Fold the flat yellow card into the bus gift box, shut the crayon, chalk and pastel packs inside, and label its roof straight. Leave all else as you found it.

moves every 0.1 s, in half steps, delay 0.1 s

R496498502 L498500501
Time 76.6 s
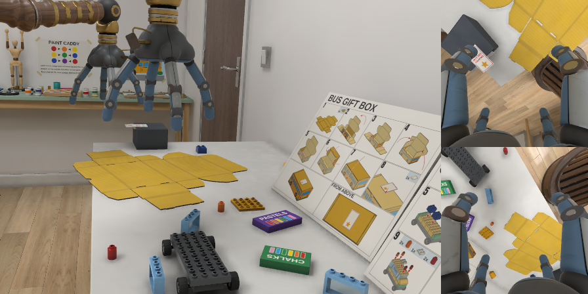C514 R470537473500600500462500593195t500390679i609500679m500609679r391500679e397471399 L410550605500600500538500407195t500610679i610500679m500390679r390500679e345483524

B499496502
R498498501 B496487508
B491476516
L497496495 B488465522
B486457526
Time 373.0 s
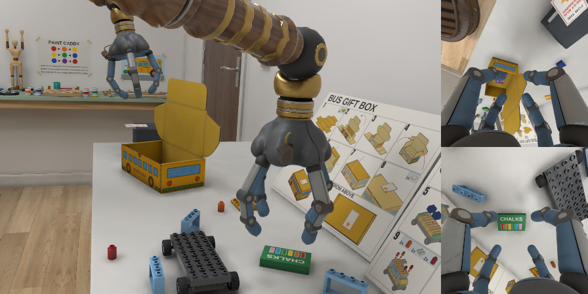C514 R530573422500600500451500587101t500439679i560500678m500560678r440500679e451477357 L439539581525595480487524596059t500540679i539500679m500461679r461500679e326446630

R483498516 L490498519500502500500e490502503 B499486502
R482498518500502500500 L489500522e490502503 B499485503
R482498518 L490500523e488506504 B499484503
R482498521 L489498522500502500500e490506503 B498484503
R482496521 L487498523e490506503 B498484503
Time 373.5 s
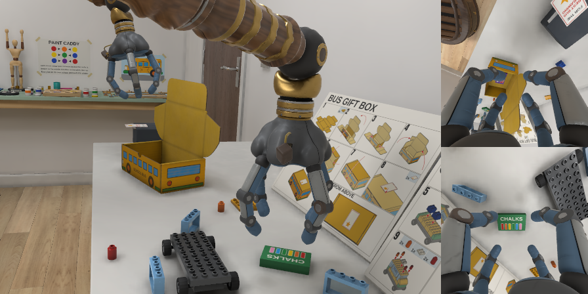C514 R530573422500600500451500587101t500439679i560500678m500560678r440500679e456477352 L439539581525595480487524596059t500540679i539500679m500461679r461500679e324446624

R481496519500502500500 L487498523e490508503 B499484504
R481496519 L488500524e490508503 B499484503
R483500520 L490500523500502500500e490508503 B499485503
R484498517 L489498522e492504502 B499485503
R482498518500502500500 L489498522 B499486503
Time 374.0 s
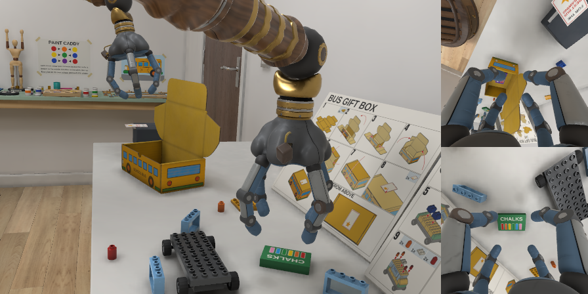C514 R530573422500600500451500587101t500439679i560500678m500560678r440500679e462478346 L439539581525595480487524596059t500540679i539500679m500461679r461500679e322447617

R483498516 L490498519 B498486503
R485496515 L491498518500502500500 B498487503
R485496515e508494511 L490500516 B499488502
R487498514e508494511 L492500515 B500490502
R490498512e505504509 L492500515 B499491502
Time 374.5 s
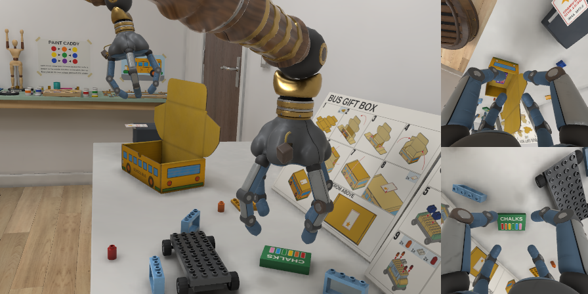C514 R530572422500600500451500587101t500439679i560500678m500560678r440500679e467477342 L439538581525595480487524596059t500540679i539500679m500461679r461500679e320448611

R489498510500502500500e505504509 L493498513 B499492502
R489496506e504502507 L493496508 B500493501
R491496505 L494498505 B500495501
L496500505 B499497500
R496498505
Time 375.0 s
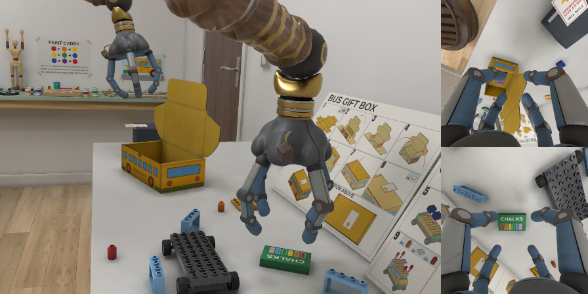C514 R530572422500600500451500587101t500439679i560500678m500560678r440500679e470477340 L439538581525595480486524596059t500540679i539500679m500461679r461500679e320448607

L496498502
hold
hold
hold
hold
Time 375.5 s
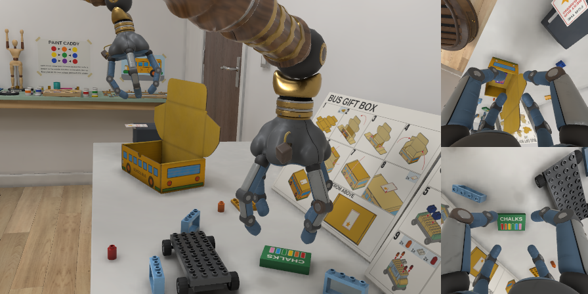C514 R530572422500600500451500587101t500439679i560500678m500560678r440500679e470477340 L439539581525595480486524596059t500540679i539500679m500461679r461500679e320448607

R503524501t500501500i498500500m500498500r503500499
R507548501t500505499i493500499m500493499r507500498
R505554502t500501500i498500500m500498500r502500500
R504544498i501500501m500501501r498500501
R499540498m500504501e503520514
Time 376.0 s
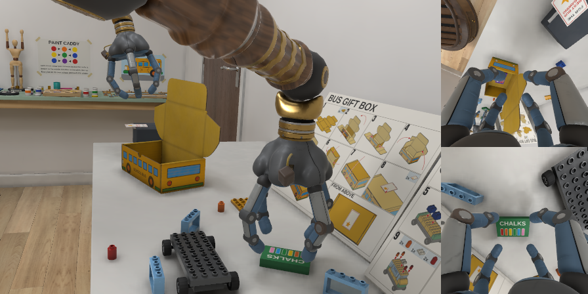C514 R531582422500600500451500587095t500442678i557500678m500556678r443500678e470483342 L439539581525595480486524596059t500540679i539500679m500461679r461500679e320448607

R497534499t500502500i498500500m500498500r502500500
R498518501t500508500i491500500m500491500r509500500
Rt500511500i488500500m500488500r512500500
Rt500511500i488500500m500488500r512500500
Rt500511500i488500500m500488500r512500500
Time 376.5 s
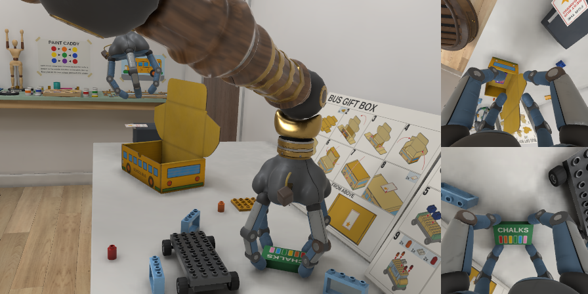C514 R532589422500600500451500587081t500449679i550500679m500550679r450500679e470486344 L439539581525595480486524596059t500540679i539500679m500461679r461500679e320448607

Rt500501500i497501499m501497499r503499499
Rt500503498i493501497m502493497r507498497
Rt500506497i489502495m502489495r511498495
Rr512498496
Ri490503497r511497497
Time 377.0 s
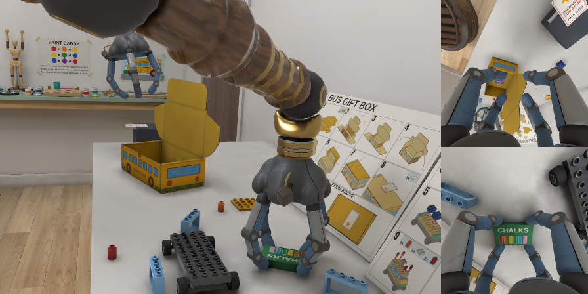C514 R532589422500600500451500587076t500451678i547498679m498547678r452501678e470486343 L439539581525595480486524596059t500540679i539500679m500461679r461500679e320448607

Rm503491497r510497497
Ri491504497
Rr510496497
hold
R497496499
R497486499
R497472499i490505497m505491498r510495497
R498450501
R493434508500502500500
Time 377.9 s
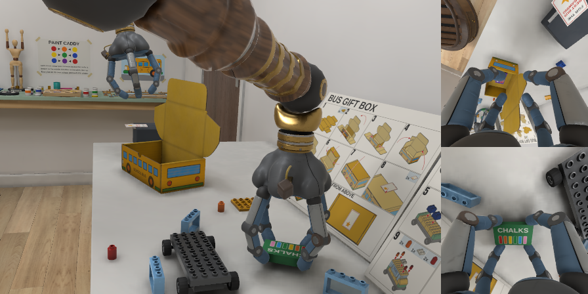C514 R532585422500600500451500587076t500451678i547499678m498547678r453501678e470485343 L439539581525595480486524596059t500540679i539500679m500461679r461500679e320448607

R466448547500510500500e513480516
R439472591502516499500e522494538
R426482613502518499500e529502555
R424482614501520502500i491505497m506491497r510494497e528508562
R425480611503520501500e526512568
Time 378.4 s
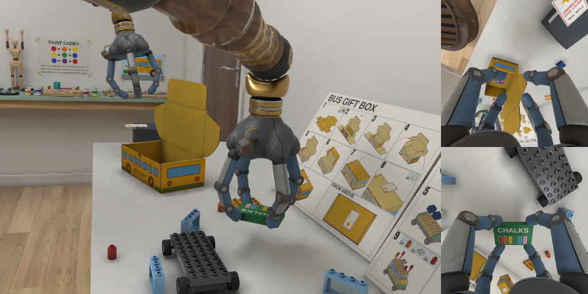C514 R519574442501600501463500593076t500451678i547499678m498547678r453501678e474481348 L439539581525595480486524596059t500540679i539500679m500461679r461500679e320449607

R424482610502518499500e525510570
R424482610502518499500e526512579
R427482610502518499500e524516589
R427482610503520501500i490506497r509493497e521514593
R424482610503520501500e518512599
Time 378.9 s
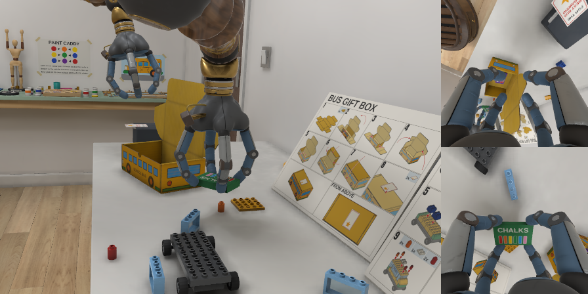C514 R498570474502600501481499598076t500451678i547499678m499547678r453501678e481483368 L439539581525595480486524596059t500540679i539500679m500461679r461500679e320448607

R426480609502518499500e513510604
R426482609502518499500e508510606
R426482609502518499500e503510609
R427482610502518499500e497508615
R427482610502520499500i490507497m507491497e490506616
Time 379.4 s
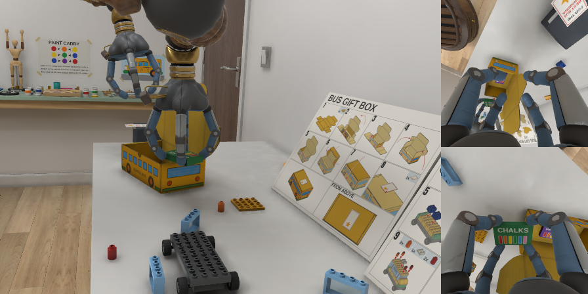C514 R478565505503600502500498600076t500451679i547499678m499547678r453501678e484486396 L439539581525595480486524596059t500540679i539500679m500461679r461500679e320448607

R426482609504520500500e484502617
R429482602504518498500e479502610
R438482593504516498500e474502602
R459488560e481500564
R483494520503502501500
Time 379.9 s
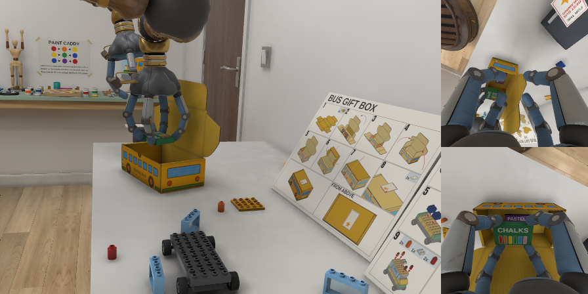C514 R459561534504600502517497599076t500451678i547499678m499547678r453501678e479486428 L439539581525595480486524596059t500540679i539500679m500461679r461500679e320448607

R497498499
hold
R501498497502500499500
R499498498
hold
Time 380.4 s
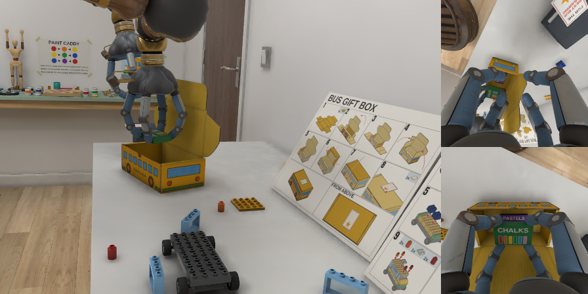C514 R459560535504600503517496598076t500451678i547499678m499547678r453501678e478486431 L439539581525595480486524596059t500540679i539500679m500461679r461500679e320448607

hold
hold
R502498495
R503498492t500507497i490507497m508491497
hold
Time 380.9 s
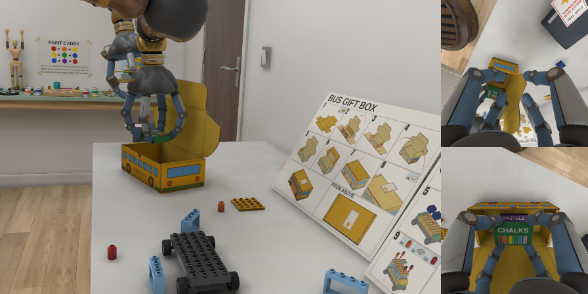C514 R459560535505600503517496598076t500451678i547499678m499547678r453501678e478486430 L439539581525595480486524596059t500540679i539500679m500461679r461500679e320448607

hold
hold
R509528504
R519558510
R519566510
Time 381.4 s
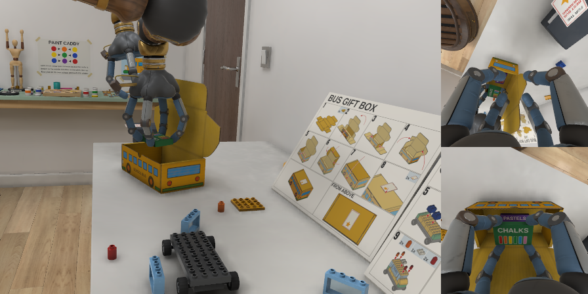C514 R460565535504600503517496598076t500451678i547499678m499547678r453501678e478487430 L439539581525595480486524596059t500540679i539500679m500461679r461500679e320448607

R517558507e489524513
R510554502e489520510
R505546502
R502536499
R499526498t500505499i493504498m504493498r507496498
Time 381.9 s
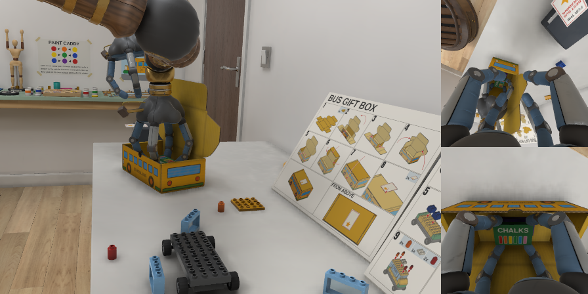C514 R464581537504600503517496598076t500451678i547499678m499547678r453501678e475494432 L439539581525595480486524596059t500540679i539500679m500461679r461500679e320448607

R498514496t500502499i498502499m502498499r502498499
Rt500499500i501500500m500501500r499500500
Rt500498500i501500500
Rt500498500i502500500m501502500r498499500
Rt500497500i503500500m501502500r498499500
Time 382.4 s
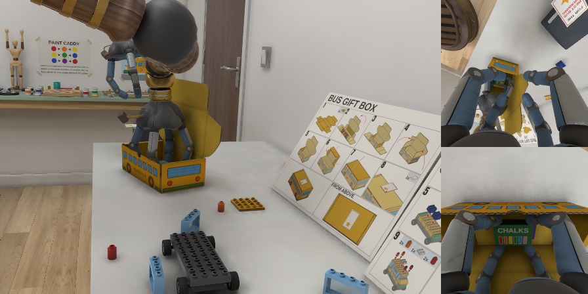C514 R464583537504600503517496598079t500450678i548499678m498549678r451502678e474496432 L439539581525595480486524596059t500540679i539500679m500461679r461500679e320448607

Rm501503500r497499500
Rt500498500i503500500r498499500
Rt500498500
Ri503500500
R499496498
R499480498r499500500
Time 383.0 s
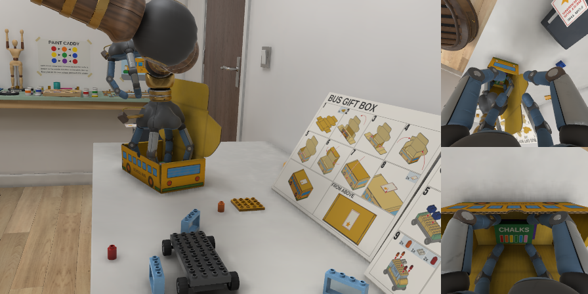C514 R464583537504600503517496598083t500447678i550499678m499551679r449500678e474496432 L439539581525595480486524596059t500540679i539500679m500461679r461500679e320448607

R498458496t500499500
R494440492t500501500m500502500e512468501
R488428490t500502500m500501500
R481420485t500501500i501500500m500502500r499500500
R479422473t500496501i504501500m500505500r495500500
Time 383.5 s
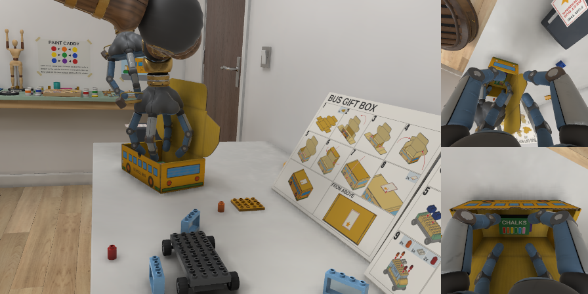C514 R462571536505600504517496598085t500447678i553499678m499552679r448500678e477490431 L439539581525595480486524596059t500540679i539500679m500461679r461500679e320448607

R510448436498496501500t500491501i509501500m501509500r490500500e522476448
R547478399498494501500e528486406
R562494382499492503500e524496386
R563494379499492503500t500498500e516500383
R560496381498492501500e509496387
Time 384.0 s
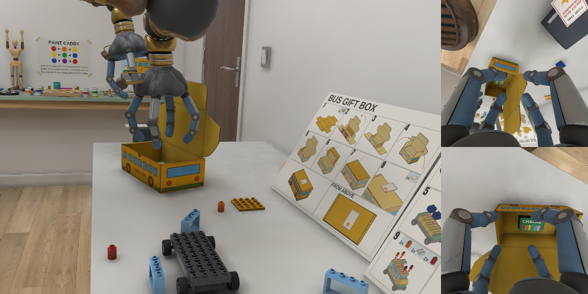C514 R468560517504600504513496599101t500440679i561500678m500561679r439500678e483485411 L439539581525595480486524596059t500540679i539500679m500461679r461500679e320448607

R555498381496492502500e502494388
R550500379496492502500e496492389
R546504377498490501500e488492387
R545504375497490499500e482492388
R543504376498492501500e475492391
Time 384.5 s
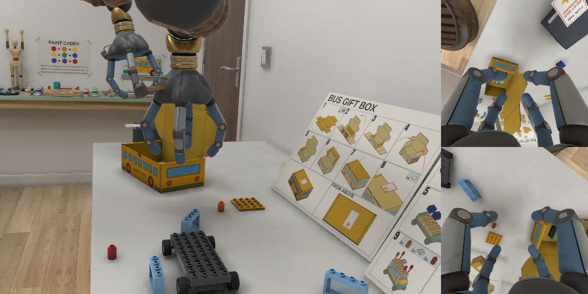C514 R483559484503600503504497600103t500439679i562500678m500561679r438500678e483483377 L439539581525595480486524596059t500540679i539500679m500461679r461500679e320448607

R543504378498492501500e469490394
R543504378498490501500e464490401
R542504377498490501500e459488404
R542504377497492499500e456486412
R542504377497492499500e454482416
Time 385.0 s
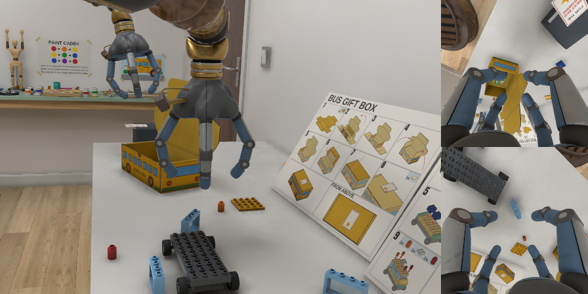C514 R495561449502600503495497600103t500439679i562500678m500561679r438500678e472480345 L439538581525595480486524596059t500540679i539500679m500461679r461500679e320448607

R543504378498492501500
R543504378498492501500
R541504379498490501500e451486437
R541502379497490499500e452484442
R541502379497492499500e456482451
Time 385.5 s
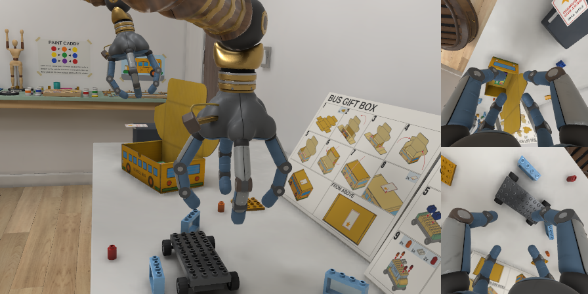C514 R507563415502600503486498599103t500439679i562500678m500561679r438500678e457476322 L439538581525595480486524596059t500540679i539500679m500461679r461500679e320448607

R542502377498492501500e456486455
R543502378498492501500e460490462
R541504379497492499500e466492470
R541504379497490499500e468494474
R541502379499490498500e473494478
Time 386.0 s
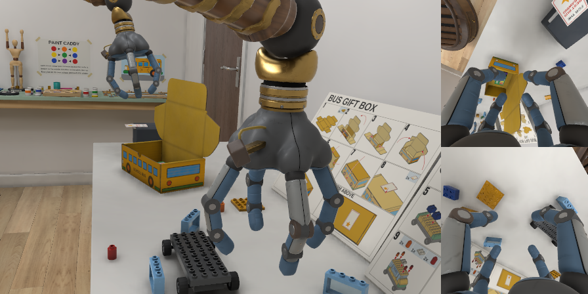C514 R520564380501600502477499597103t500439679i562500678m500561679r438500678e444473309 L439538581525595480486524596059t500540679i539500679m500461679r461500679e320449607

R541502379499492498500e477494483
R541502379497492499500e486498490
R539502380497490499500e493498495
R539502380497492499500e500502500
R540502382497492499500e507504505
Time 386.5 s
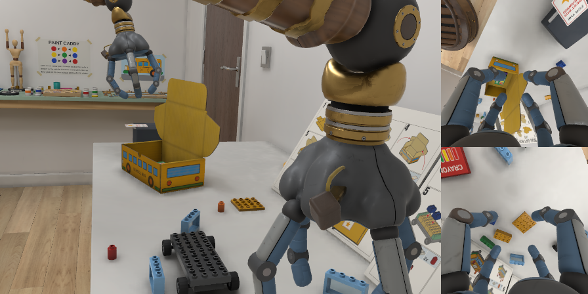C514 R532565346500600502468499595103t500439679i562500678m500561679r438500678e438472304 L439538581525595480486524596059t500540679i539500679m500461679r461500679e320449607

R537504390497492499500e512506510
R535506398497492499500e519506515
R531508407496494497500e523512517
R529510417496496497500e522512520
R525510424497496499500e529512525
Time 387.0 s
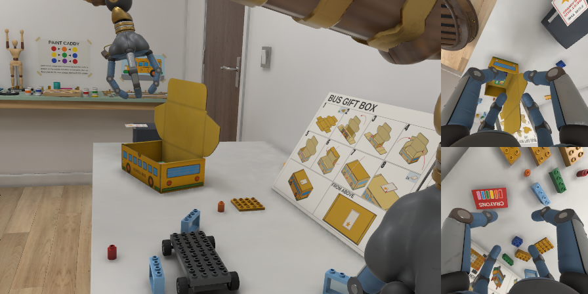C514 R542568316499600501461499592103t500439679i562500678m500561679r438500678e440474306 L439538581525595480486524596059t500540679i539500679m500461679r461500679e320448607

R524510433497496499500e533510528
R515506460
R506500486
hold
R496496502499498498500
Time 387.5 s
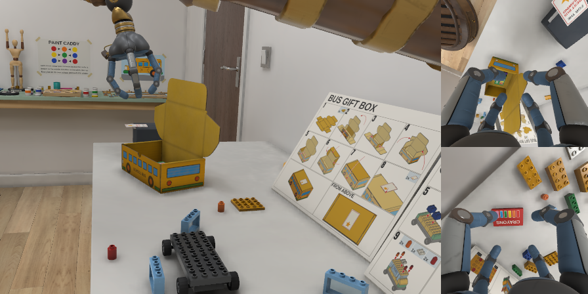C514 R548570301499600500459499591103t500439679i562500678m500561679r438500678e446476311 L439539581525595480486524596059t500540679i539500679m500461679r461500679e320449607

hold
R498498501
R500502500
R507526487500498500500
R513550477500496500500
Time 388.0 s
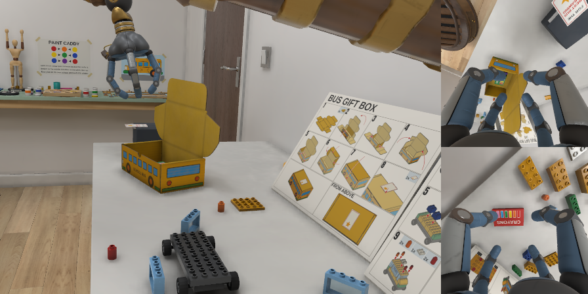C514 R548571301500600500458500591103t500439679i562500678m500561679r438500678e446476311 L439538581525595480486524596059t500540679i539500679m500461679r461500679e320449607

R514558479500496500500
R510556484
R504550491497498499500
R499540498t500503500i498500500m500498500r502500500
R496522502t500508500i492500500m500492500r508500500
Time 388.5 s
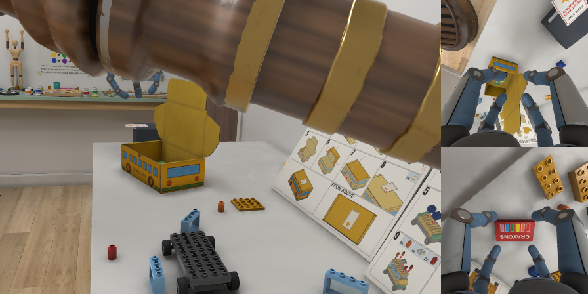C514 R551586296499600501455499589103t500439679i562500678m500561679r438500678e454486322 L439539581525595480486523596059t500540679i539500679m500461679r461500679e320449607

Rt500512500i488500500m500488500r512500500
Rt500512500i488500500m500488500r511500500
Rt500512500i489500500m500488500r511500500
Rt500501500i499500500m500499500r501499500
Rt500502498i496501498m501495498r505498498
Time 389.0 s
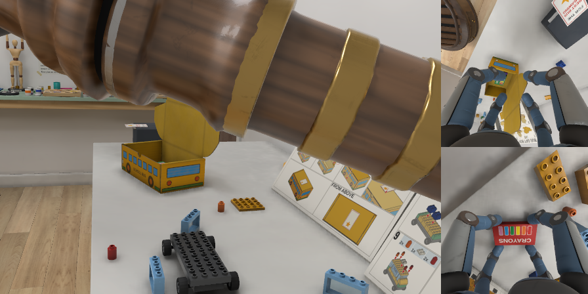C514 R551589296500600500455500589080t500451679i551500679m500551679r448501679e455488323 L439538581525595480486524596059t500540679i539500679m500461679r461500679e320449607

Rt500505497i492501497m501491497r510497497
Rt500508497i489502496m501489496r512498496
Ri490502497r511498497
hold
Ri491503498m503491498
